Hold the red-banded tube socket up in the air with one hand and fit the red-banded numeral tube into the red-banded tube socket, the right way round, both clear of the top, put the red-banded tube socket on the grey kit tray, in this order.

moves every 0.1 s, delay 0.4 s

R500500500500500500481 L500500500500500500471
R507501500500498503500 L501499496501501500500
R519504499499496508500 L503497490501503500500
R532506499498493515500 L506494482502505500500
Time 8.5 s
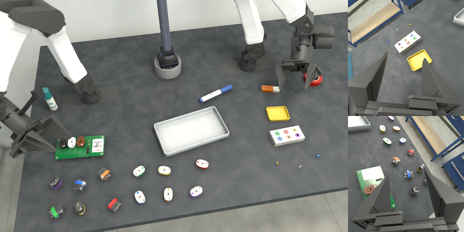C555 R428672350574550454482449416075 L598672404487543411416543534075

R542508497497491520500 L509491475503507500500
R545510494496491523500 L510489469503509501500
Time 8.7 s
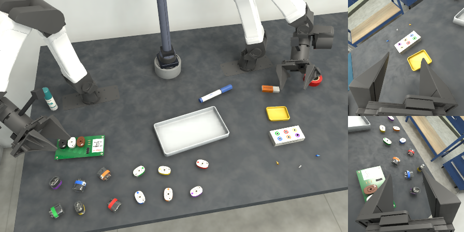C555 R428672350574550455482449416056 L598672404487543411417543534058

R547513491496491525500 L508488465503509501500
R546513489495492526500 L502489464503510502500
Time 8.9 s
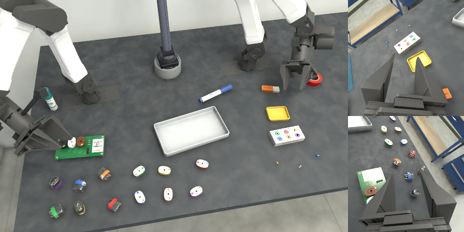C555 R432672351574551457487448416056 L597672403484543411417543536046

R545512486494493526500 L493491465503510502500
R546511486494494527500 L485494467503510502500
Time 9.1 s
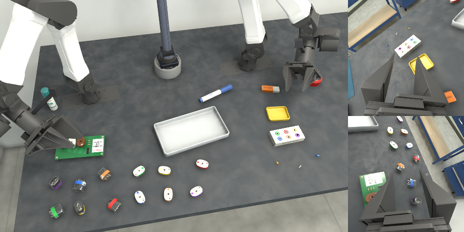C555 R440672352573556461498445417056 L598670399480544413419542540046

R547512487494494527500 L478497469503510502500
R548512489495495527500 L474499473504510502500
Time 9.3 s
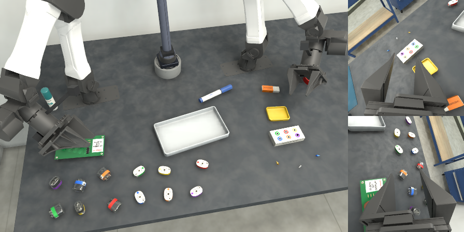C555 R449673353569563465511443419056 L599668394474545415422542546046

R547512490495495527500 L472500475503510502500
R546513490496495528500 L471501478503510502500
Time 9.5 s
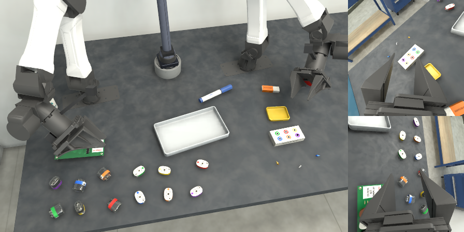C555 R457674353565569468524442423056 L597666389467545417424540551046

R545513490495495528500 L470502479503510502500
R544512490494495528500 L469502480503510501500
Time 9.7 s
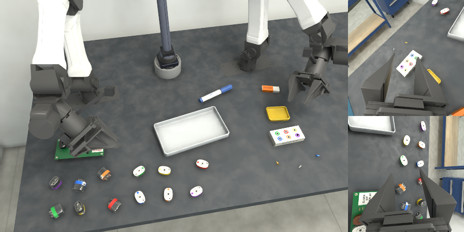C555 R466676353559576471537443427056 L593666384461546420428539557046

R543512492494494528500 L469502480503510501500
R542512493494493528500 L468502481502511501500
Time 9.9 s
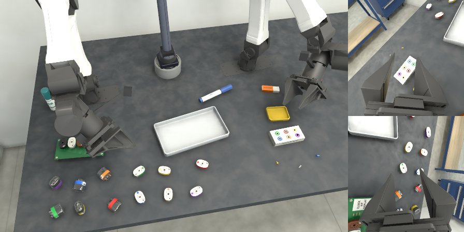C555 R475677353552581472548446431056 L588666381455546423431537562046

R542513495495492528500 L468501481502511501500
R540514498495492529500 L469500482502510501500
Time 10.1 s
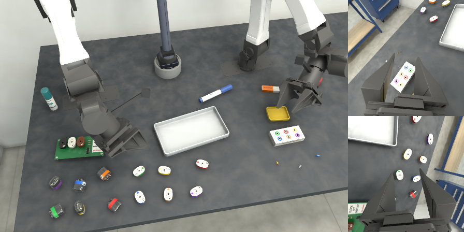C555 R484678352544586472558450436056 L583666378450546427435535567046

R538514500495491529500 L470500483502510501500
R535515501495490529500 L472501484502509501500
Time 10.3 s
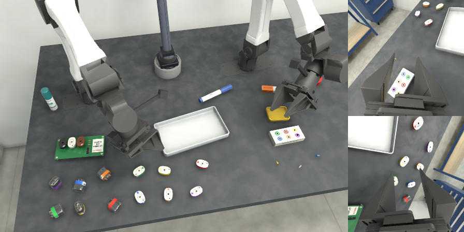C555 R492679352535589471568455442056 L577666375445547431439534572046

R532516500495489529500 L474501485502508501500
R527519500496489528500 L478501486502507501500
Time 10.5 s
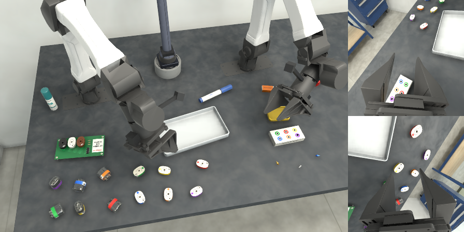C555 R501680351527592470576461448056 L572666373440547436444532576046

R522522501496489527500 L482501488501505501500
R514523502497490525500 L487501490501504501500
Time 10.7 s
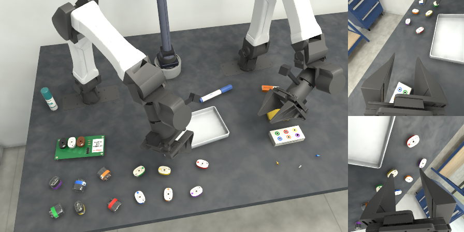C555 R510681351518593468583468454056 L567666370435547440448531580046

R505522502498492522500 L489501492500503501500
R498517501498494517500 L493500493500502501500
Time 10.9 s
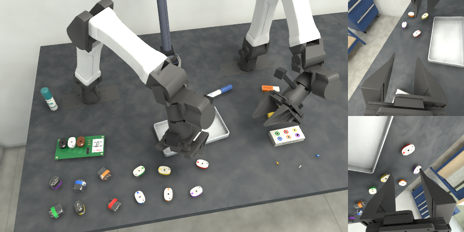C555 R517683351510593466588476460056 L563666368432547444452530583046

L496499495
hold
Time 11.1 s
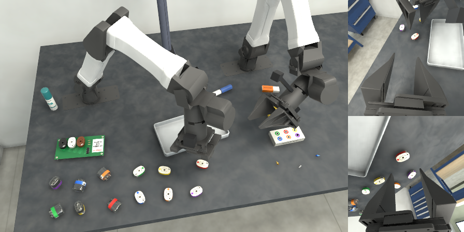C555 R524686350503593464592484465056 L560666367430547446455529584046

hold
hold
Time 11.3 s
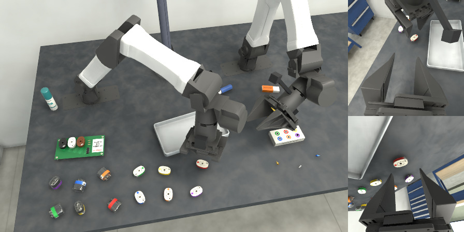C555 R526689351496593462595492469056 L558667366428546448456528585046

hold
R497502499
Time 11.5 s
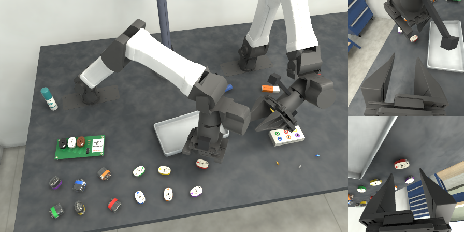C555 R526691351492592462596496471056 L557667365428546449457528586046

R496508496501499502500
R495516494
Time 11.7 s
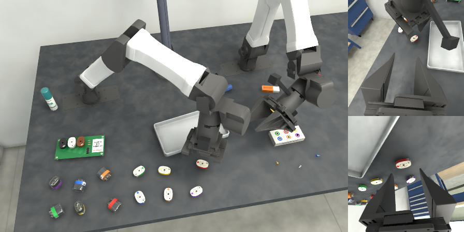C555 R525691351491592462596498471056 L557667365428546448457528586046

R495523493502499503500
R497527494502499503500
R500524495
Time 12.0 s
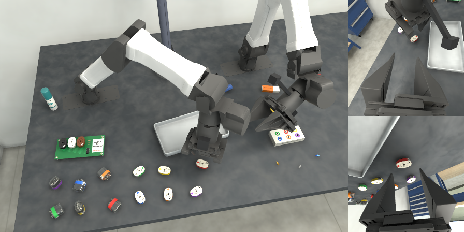C555 R525691351490592462596498471056 L557667365428546448457528586046

R501520497501499501500
R502513498
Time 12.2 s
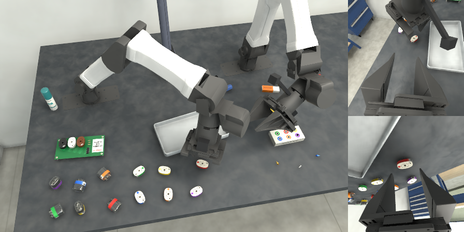C555 R523693350489592462596500471056 L557667365428546448457528586046

hold
hold
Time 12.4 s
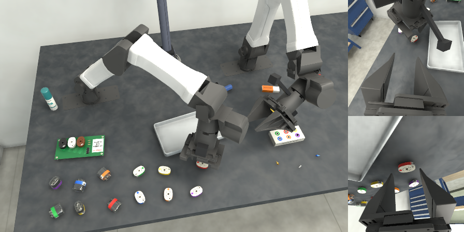C555 R523697349487592463596502470056 L557667365428546448457528586046

hold
R501503500501499500500
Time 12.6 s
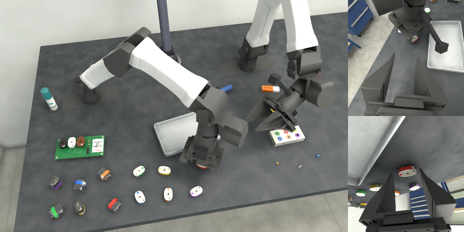C555 R522699349486592464595503470056 L557667365428546448457528586046

hold
hold
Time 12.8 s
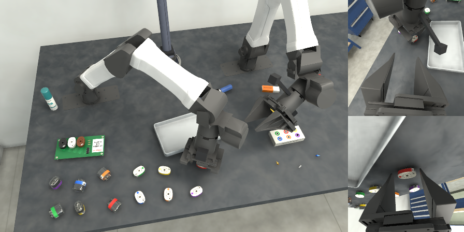C555 R523700349486592464596503470056 L557667365428546448457528586046

R500502500501499500460
R501501500501499500460
R501501501501499500460
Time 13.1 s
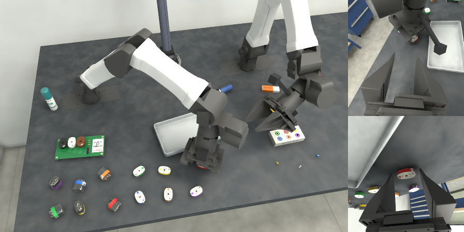C555 R523700349486592464596502470056 L557667365428546448457528586046

R501501501
R500500502 L499499498
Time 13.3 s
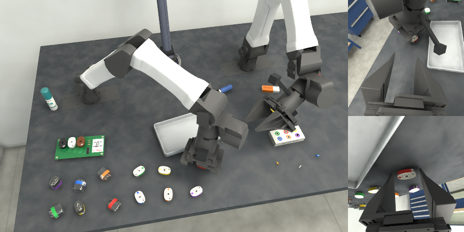C555 R523701349486592464595503470056 L557667365428546448457528586046

R500489502501498499500 L496498498501502501500
R501477503500498497500 L491498497502504502500
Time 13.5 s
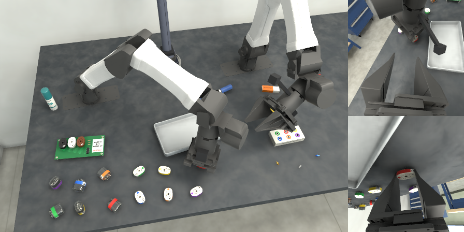C555 R523701349486592464595503470035 L557667365428546448457528586046

R503468503497495492500 L483499494503507503500
R503464502494493486500 L475500493503510503500
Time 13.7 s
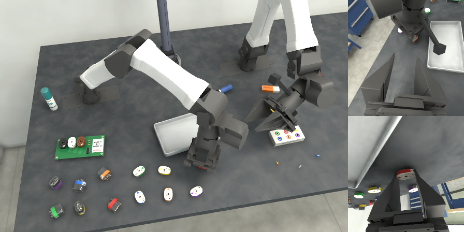C555 R523701349486592464596502470035 L557667365428546448457528586046

R500466500492490482500 L468499491503512503500
R501468496490489478500 L466496490502513503500
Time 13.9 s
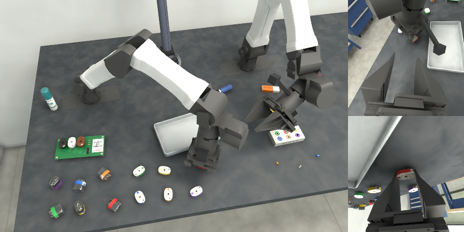C555 R523700349487592464596502471035 L557666365428546449457528586046

R502469491488488475500 L466495490502514503500
R502470489487487473500 L466495490502514504500
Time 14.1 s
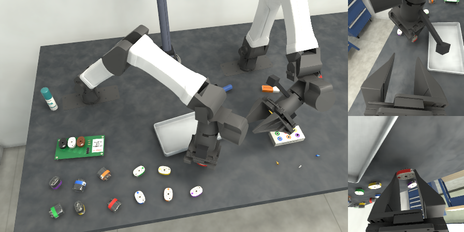C555 R523695349490592462596499472035 L555666363426546452460527588046

R500472488486486472500 L465496490503515504500
R498473487486485472500 L464496490504515504500
